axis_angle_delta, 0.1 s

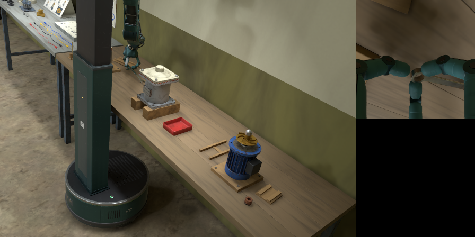R 307 315 38, 0 0 -100, 8 -100 0, 19, tips 0 -17 135, 15 9 136, -16 9 136. Base. Camera -877 -1529 986, 58 64 -51, 78 -61 13

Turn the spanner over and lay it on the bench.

position: 1.0 1.2 0.1; rotation: 0.00 0.00 -1.00 3.5; gripper: 0.4; thumb: 0.0 0.0 0.0; index: -0.4 -0.3 -0.3; middle: 0.4 -0.2 -0.3
base: 0.0 0.0 0.0
